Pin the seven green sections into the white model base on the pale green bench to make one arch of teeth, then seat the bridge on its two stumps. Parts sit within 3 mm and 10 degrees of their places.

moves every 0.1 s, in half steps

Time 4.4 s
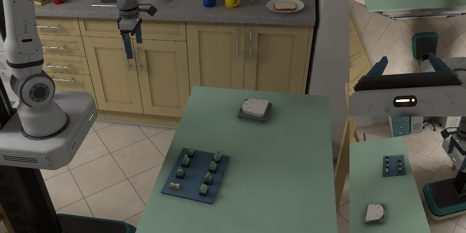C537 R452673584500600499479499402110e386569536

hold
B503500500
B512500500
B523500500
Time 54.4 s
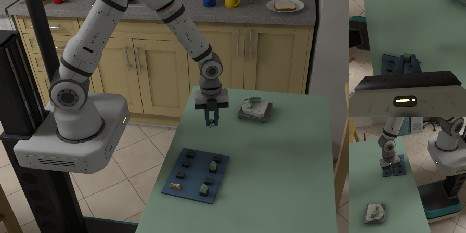C537 R519721530500600499600500505018e464586525

R596500577502442499500
R595500576500442500500
R595500576500442500500
R594500574501442497500
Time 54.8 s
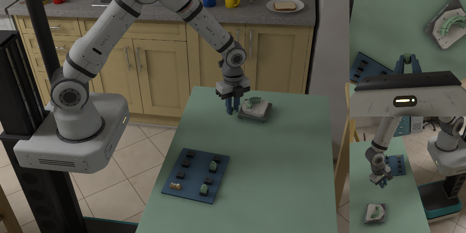C537 R538721546499600499589501546018e474596533

R585500568501444497500
R574500559502446499500
R562502550502456499500
R551506540502470499500
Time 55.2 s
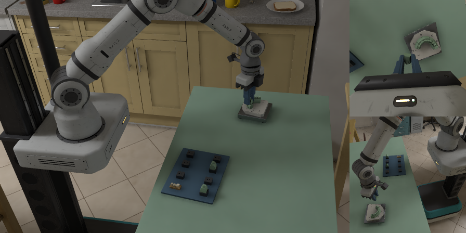C537 R554721559499600500566501575018e482606540

R536508527501484497500
R521510516
R511506508
hold
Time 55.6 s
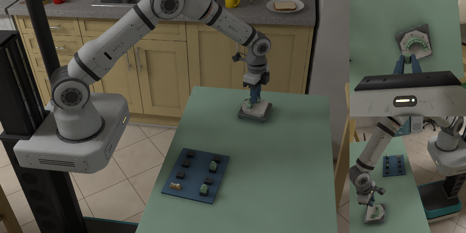C537 R560723563500600500560500580018e485611542

hold
hold
hold
R498514501
R497528499
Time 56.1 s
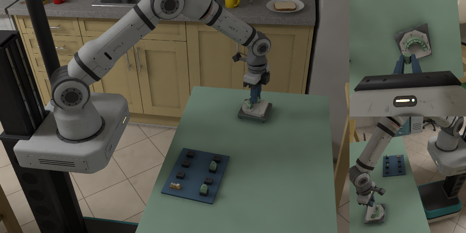C537 R560724563501600500560499580018e486612542

R497534499
R497528499
hold
R500504500
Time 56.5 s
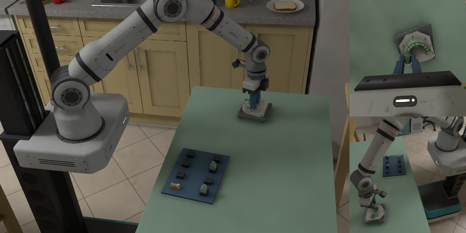C537 R559729563500600500560500580018e487614543

hold
hold
hold
R499502503
R499504503
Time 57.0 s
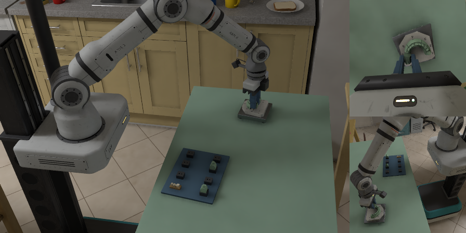C537 R559730563501600500560500580018e487614543

R498508501
R498510501
R498510501
R500510500
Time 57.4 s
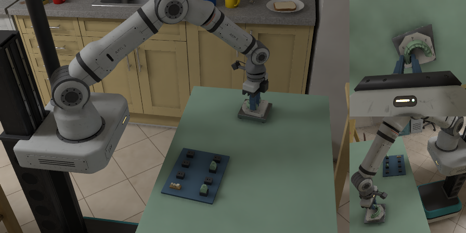C537 R559732563500600500560500580018e488615543

R500512500
R500510500
R500508500
R500506500
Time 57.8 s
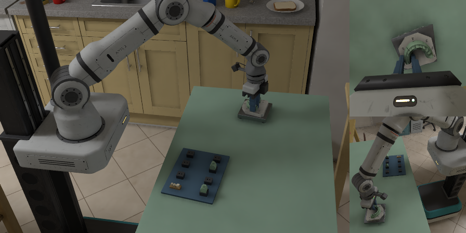C537 R559733563500600500560500580018e489617543

R500510500
R500500500
hold
hold
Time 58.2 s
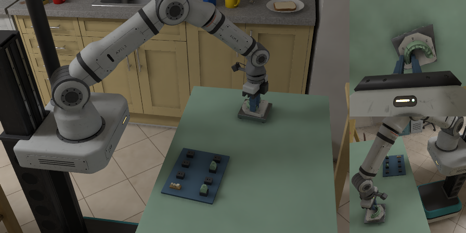C537 R559733563500600500560500580018e488616543

hold
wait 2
R500500500500500500515
R500500500498500501508
hold
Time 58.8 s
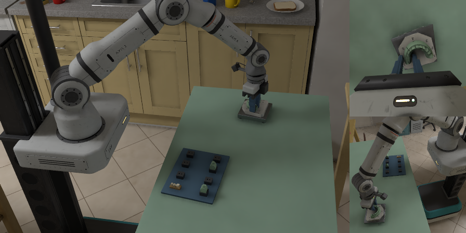C537 R559733563500600500560500580027e489617543

R500500500500500500500
R499488498
R499470498
R492456488
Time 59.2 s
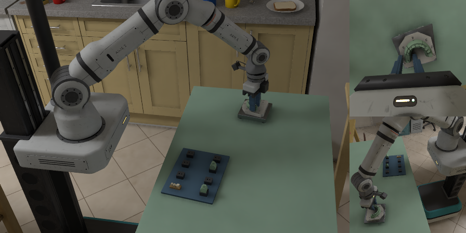C537 R559731563500600500560500580026e488615543

R480456468500502500500
R466466441500508500500
R452482417500518500500
R443494403500528500500
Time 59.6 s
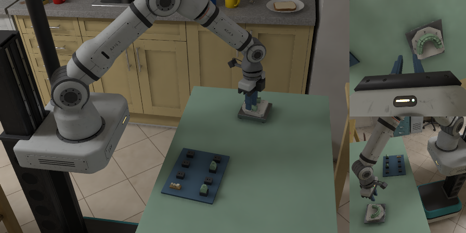C537 R553724552501600500565500576026e482606537

R440498396501538502500
R440500396501542502500
R439500394498544501500
R439500394498544501500
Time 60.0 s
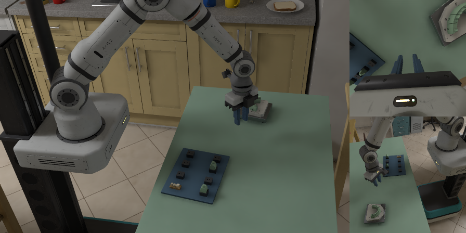C537 R541724530500600500584499554026e477597525

R439500394498546501500
R440500396500546500500
R440498396500544500500
R440498396498544501500
